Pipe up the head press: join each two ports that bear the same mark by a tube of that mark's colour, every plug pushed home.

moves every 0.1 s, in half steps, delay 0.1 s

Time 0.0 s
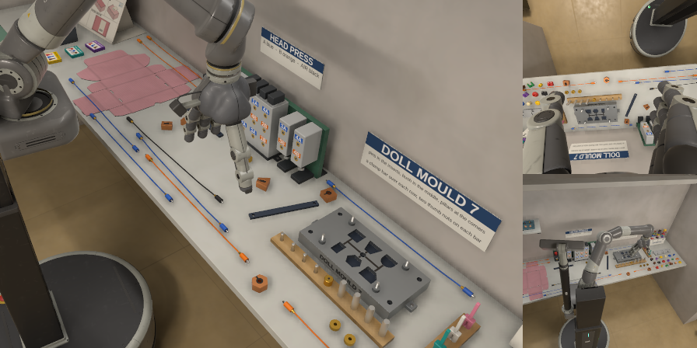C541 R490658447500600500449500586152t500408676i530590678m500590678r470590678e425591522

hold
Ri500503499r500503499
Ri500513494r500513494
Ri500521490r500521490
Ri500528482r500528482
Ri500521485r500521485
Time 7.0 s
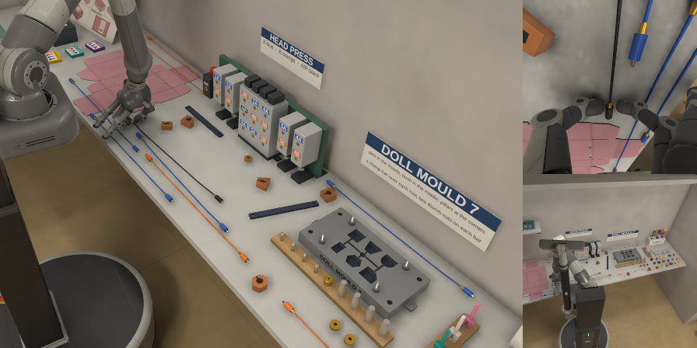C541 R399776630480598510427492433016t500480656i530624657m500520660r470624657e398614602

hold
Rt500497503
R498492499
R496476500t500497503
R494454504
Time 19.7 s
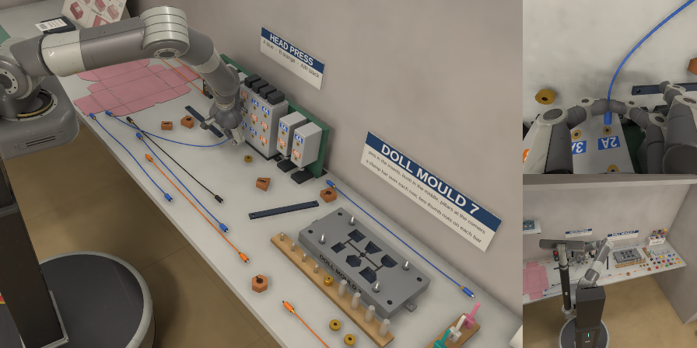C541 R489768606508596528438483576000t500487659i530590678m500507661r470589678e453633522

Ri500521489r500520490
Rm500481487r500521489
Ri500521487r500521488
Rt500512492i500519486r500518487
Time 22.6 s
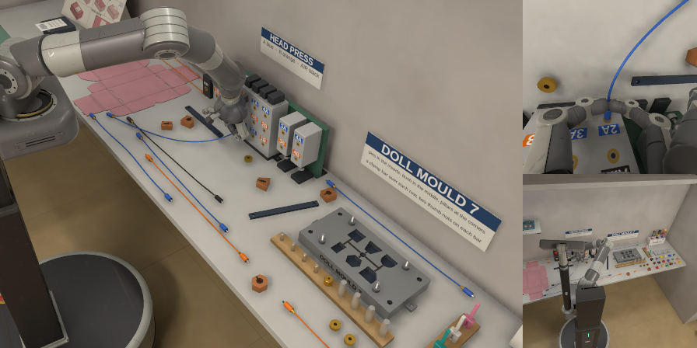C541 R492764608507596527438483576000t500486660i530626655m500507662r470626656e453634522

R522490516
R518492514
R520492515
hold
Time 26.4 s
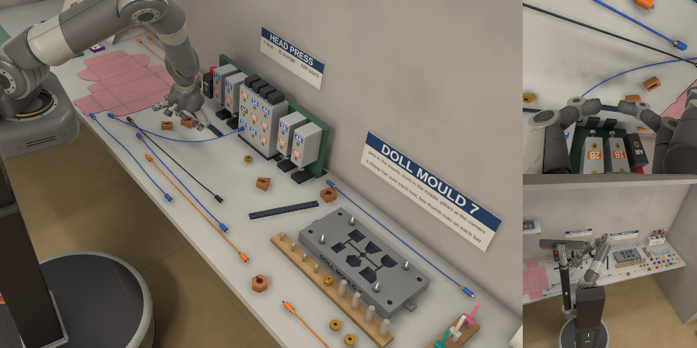C541 R452752602502596527416487552025t500475658i530624657m500523660r470625657e441609521

R432498517498478499500
R433498515496478498500e495490528
R435498516496478498500e494492530
R435502516498478499500e494492534
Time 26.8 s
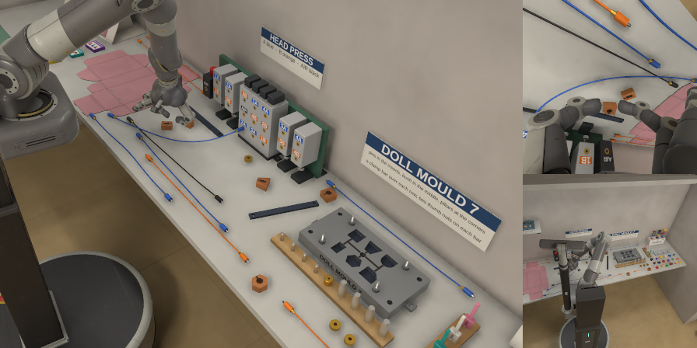C541 R437751606499597525408489538025t500475658i530624657m500523660r470625657e439606528

R435504514498478499500e493492536
R438506513498480499500e493494536
R441508512499480497500e494498539
R447512508499484497500
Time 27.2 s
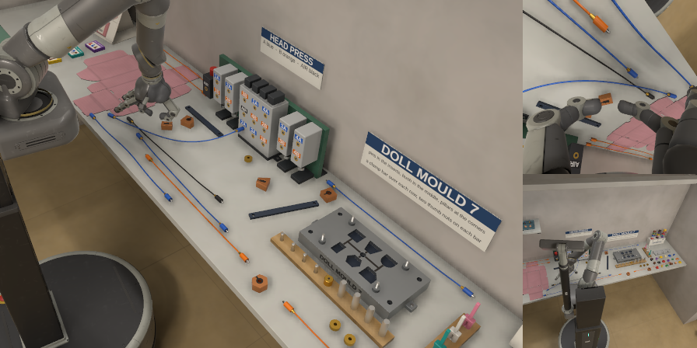C541 R423752609496597523403491523025t500475658i530624657m500523660r470625657e438605537

R458516506500488500500
R466518503500490500500
R474518500500492500500
R480514500500494500500
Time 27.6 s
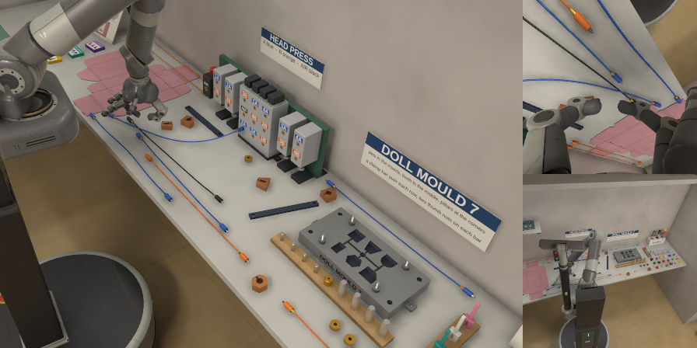C541 R414756610495597522401492513025t500475658i530624657m500523660r470625657e438607543

hold
R498500499
hold
hold
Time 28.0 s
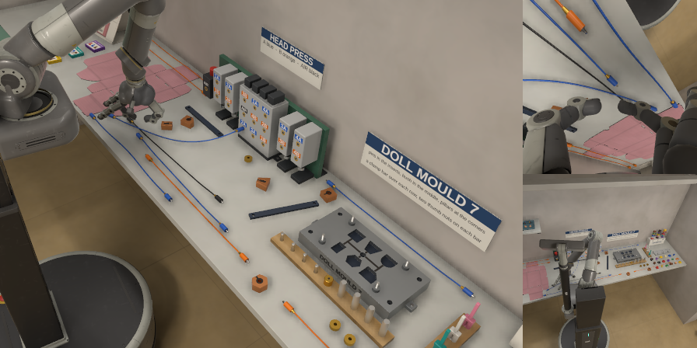C541 R412757610494597522401492512025t500475658i530624657m500523660r470625657e439608544

R497532497
R495564491497502501500
R498572490
R499562491
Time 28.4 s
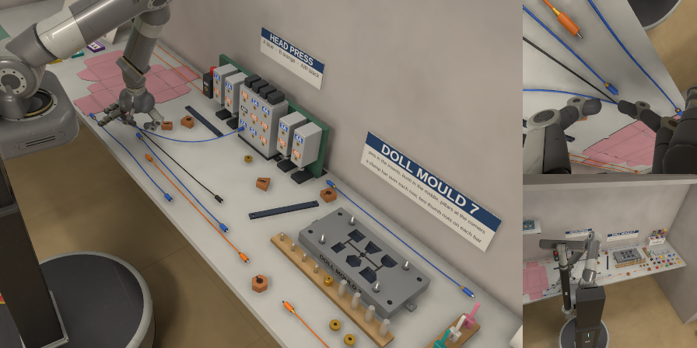C541 R412768609494598521401491513025t500475658i530624657m500523660r470625657e445618547

R499548493
R500534496
R501522498
R500512500
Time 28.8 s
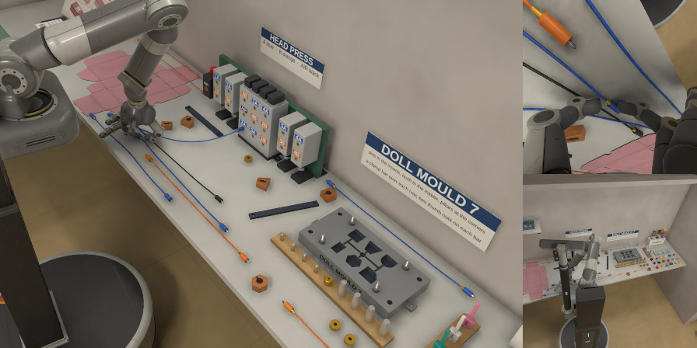C541 R411776608494598521401491512024t500475657i530624657m500523660r470625657e449628547

R498506499
R498506499
hold
Rt500499502
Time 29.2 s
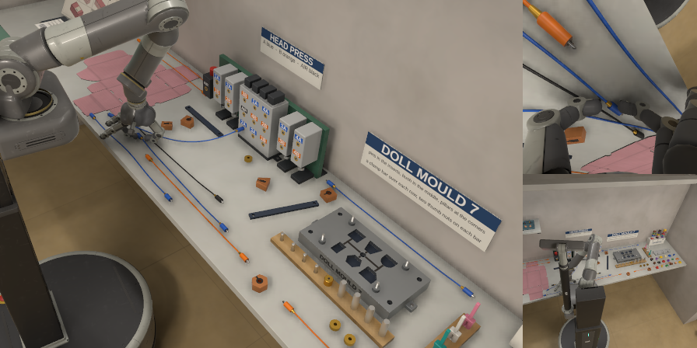C541 R412776608495598521401492512024t500476657i530624657m500523660r470625657e449628547

Rt500502502m500496501
Rt500503501m500495500
Rt500503501m500495500
Rt500503501m500495500
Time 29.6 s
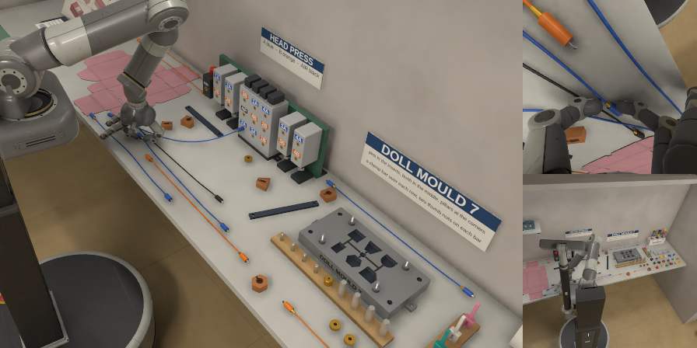C541 R412776607495598521401493513018t500477657i530624657m500519660r470625657e449628547

Rt500503501m500495500
Rt500503501m500495500
Rt500503501m500495500
Rt500504501m500495500
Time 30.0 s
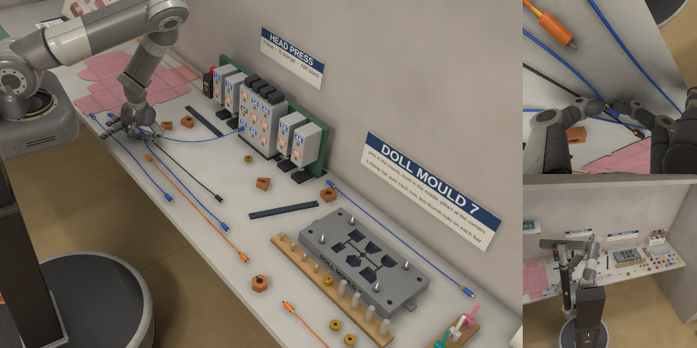C541 R412776607495598521401492513011t500479657i530624657m500514660r470625657e449628547

Rm500495500
Rt500504501m500499500
Rt500504499i500499501m500493496r500499501
Rt500503499i500497503m500494497r500498502
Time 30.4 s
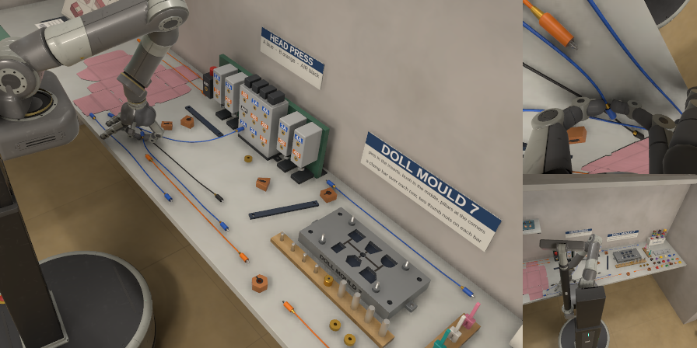C541 R412776607495598521401492513006t500482657i530624657m500511661r470625657e449628547

Ri500495504r500497502
Rt500502500i500495504m500497499r500497502
Rt500502500m500496499r500498502
Rt500503500i500497502m500495498r500496503
